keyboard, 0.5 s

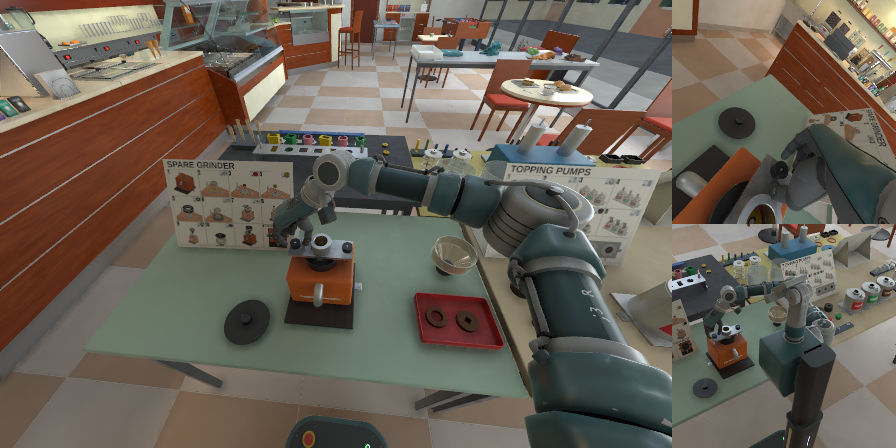R -104 435 358, 0 100 0, -100 0 -4, 21, tips 15 22 124, 15 72 125, 7 44 74, -10 40 66, -22 39 59. Base. Head 6 46. Camera 636, 0 72 69, 100 0 0

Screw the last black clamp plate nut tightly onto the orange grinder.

> q57
